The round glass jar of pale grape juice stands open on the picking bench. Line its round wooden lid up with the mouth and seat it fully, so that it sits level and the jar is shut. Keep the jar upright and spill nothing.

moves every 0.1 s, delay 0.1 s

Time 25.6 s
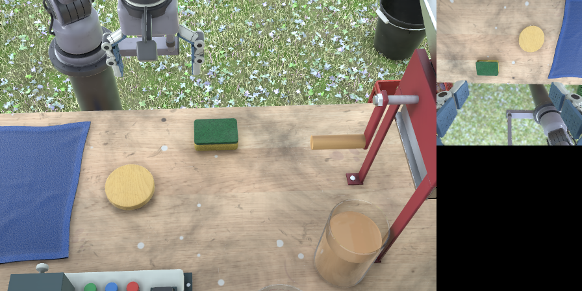C557 R480646380501600499400501498106

hold
R496508500497498500500
R491520500493496500500
R485532501490494499500
R481541501488493499500
R480545502486492499500
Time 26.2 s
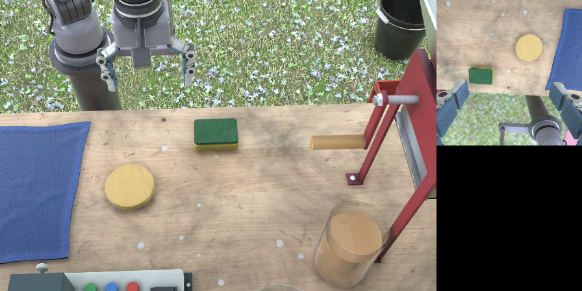C557 R475657380502599488400501491106

R480546502485491498500
R480547502485490497500
R481547502485490497500
R481548503485491496500
R482548502485491495500
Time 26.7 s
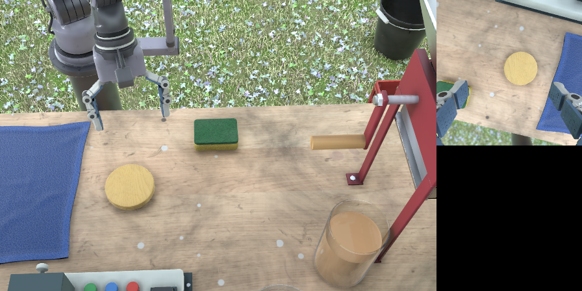C557 R466680381509593464403500475106

R484548500486491495500
R486548499487491495500
R489545498488492496500
R492539496490494496500
R495532496493495497500
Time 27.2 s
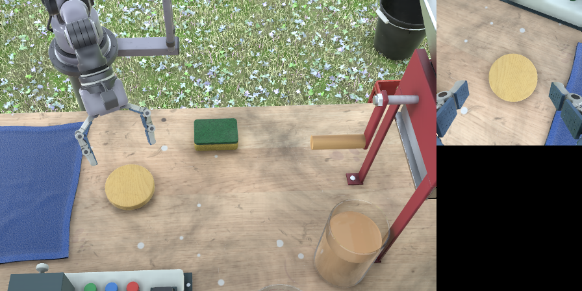C557 R457706381525579444409500459106

R497525496496497498500
R499517497
R500508499500500500500
R500502500
hold
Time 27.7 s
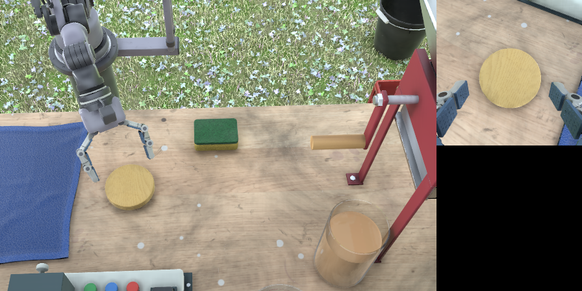C557 R456717380530573439411500455106

hold
R501504496
R503508491
R504509490
R503509492
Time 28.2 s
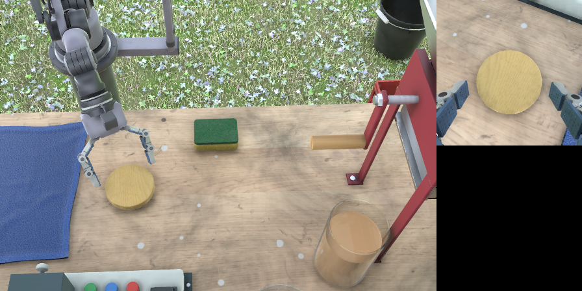C557 R457719377530574439411500455106

R503509492
R504509492
R503507495
R502504497
hold
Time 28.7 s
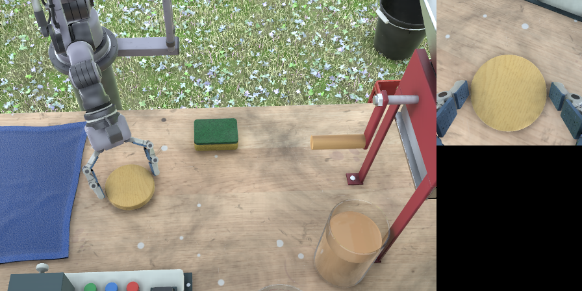C557 R458723373530574439411500455106

hold
R500500500500500500460
R500500500500500500460
R500500500500500500460
R500500500500500500460
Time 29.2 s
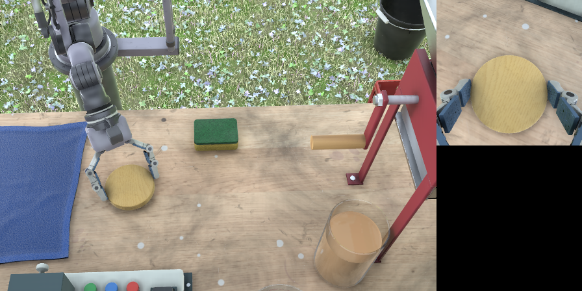C557 R459724373530574439411500455099

R500501500500500500490
R500501500500500500490
R500501500500500500490
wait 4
R502488498500498500500
R506475496500495500500
R514465491500494500500
R522459485500494500500
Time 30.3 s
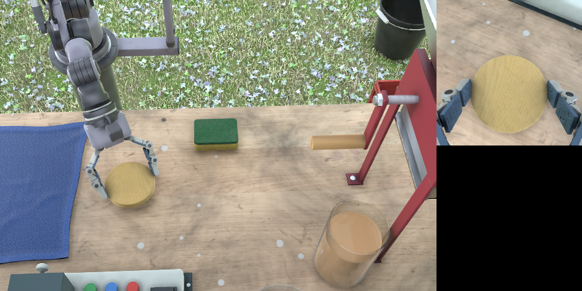C557 R460718372532574441412500452098

R529459481500493500500
R534462479499492499500
R537467478499492499500
R539470477499492499500
R541472477499491499500
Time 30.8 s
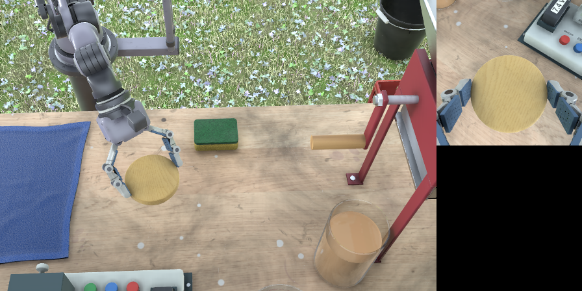C557 R475698362539574446419500441098

R542475477500491499500
R543478478500491499500
R545480478499491499500
R546482479499491500500
R547484480500491500500
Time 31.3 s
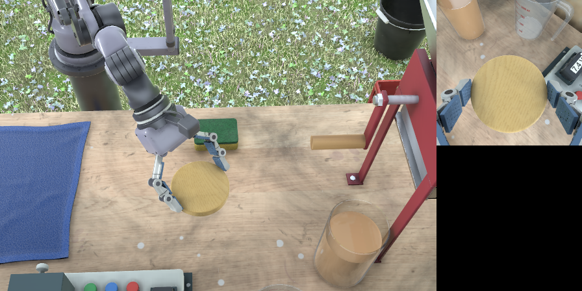C557 R498685350548574453430500428098

R549486481500490499500
R549488482499491499500
R550490484499491499500
R551492486500492499500
R552494488500492499500
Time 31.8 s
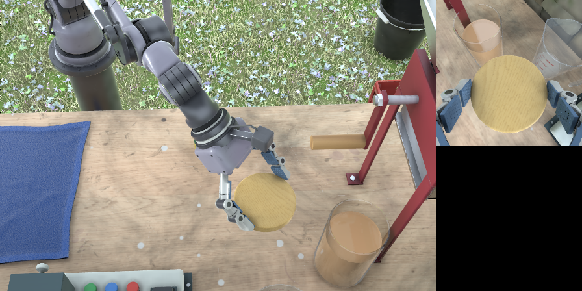C557 R525678339555574462444500417098

R551496491499492499500
R547499495499493500500
R542501499500494500500
R532501501500494499500
R522501502500495499500
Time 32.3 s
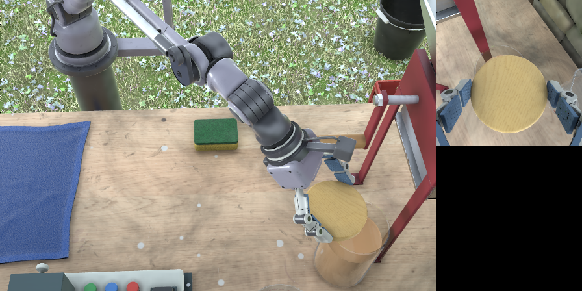C557 R551676335560574470456500410098

R512501502500497499500
hold
hold
hold
hold
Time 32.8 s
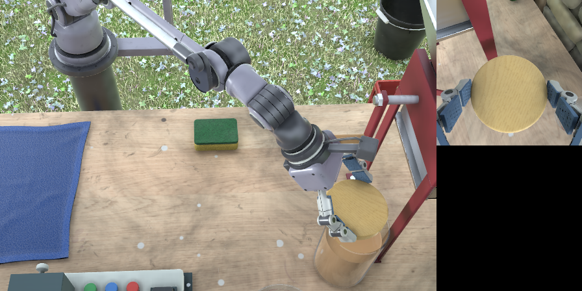C557 R557676336562574473460500408098

R503504497
R507508495
R509510495
R508510496
R505509497
R502509498
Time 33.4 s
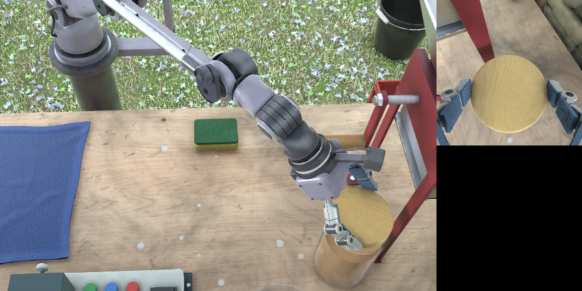C557 R560680334562574473460500408098

R500509499
R500509500
R500508500
R501506499
R501506499
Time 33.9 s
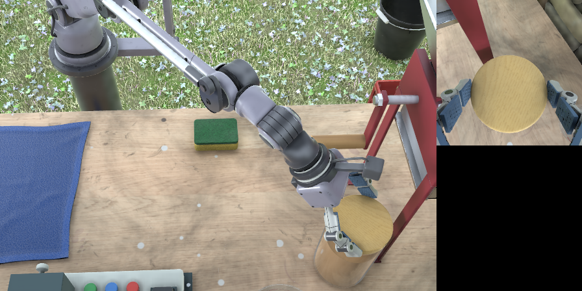C557 R561685333562573473460500408098

R501507499
hold
hold
R501506500
hold
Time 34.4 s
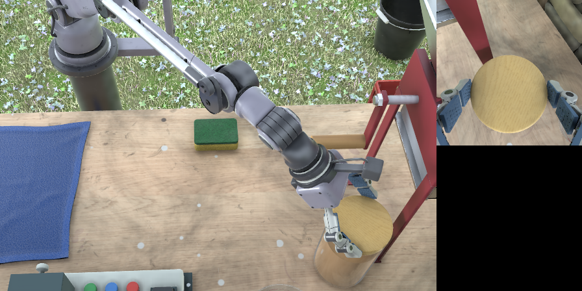C557 R561685333563573473460500408099

hold
R502505499500500501510
R502504499
hold
R500498500
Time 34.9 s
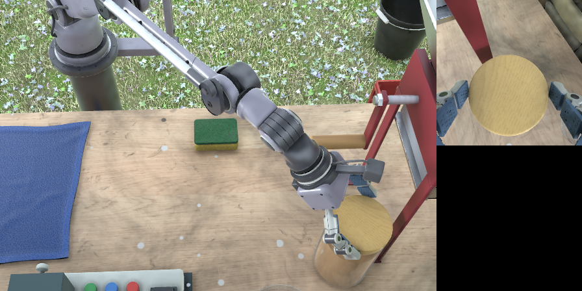C557 R562686333562574473460500408106

R500497500
R499495500
R498489501
R496480501
R491471500
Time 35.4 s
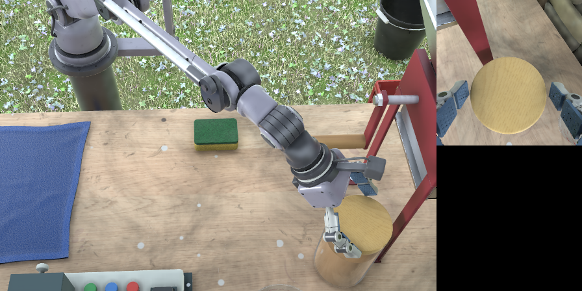C557 R561683333562574473460500408106

R484467499
R477470498
R474476497
R475483497
R479489498
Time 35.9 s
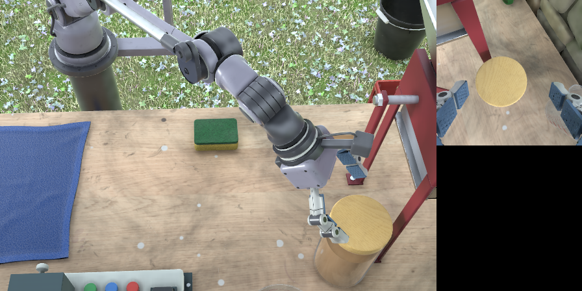C557 R552668332562574473460500408106

R488495499
hold
hold
hold
hold
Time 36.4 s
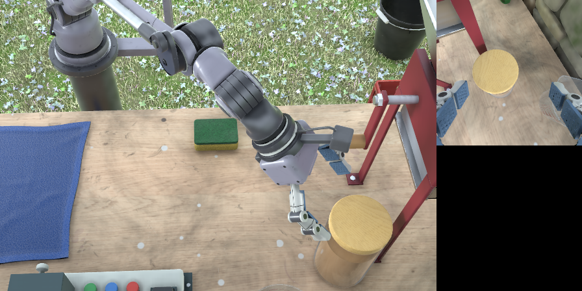C557 R546665332562574473460500408106

hold
hold
hold
hold
hold
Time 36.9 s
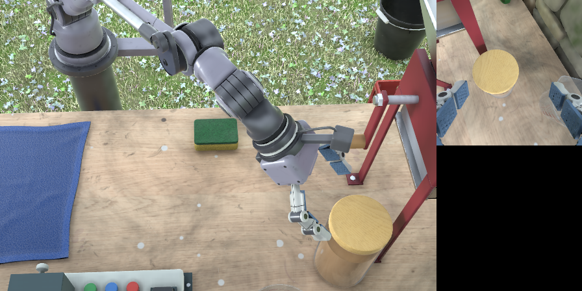C557 R546665332562574473460500408106

done
